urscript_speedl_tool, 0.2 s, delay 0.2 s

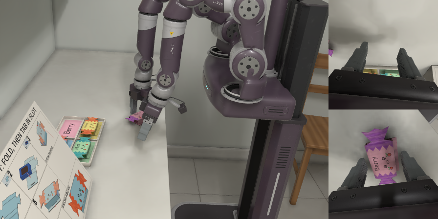R -48 688 1276, -1 100 0, 77 0 -64, 72. L -24 637 1058, -28 96 6, -21 0 -98, 63. Base. Camera 712, 3 46 89, 100 -7 0

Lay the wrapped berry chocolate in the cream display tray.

speedl(in_tool([-0.002, -0.002, -0.001, -0.01, 0.01, 0.00]), a=5) # right
rq_move(75) # right
speedl(in_tool([0.000, 0.000, 0.000, 0.00, 0.00, 0.00]), a=5) # left
rq_move(85) # left
set_base([0.000, 0.000, 0.00])
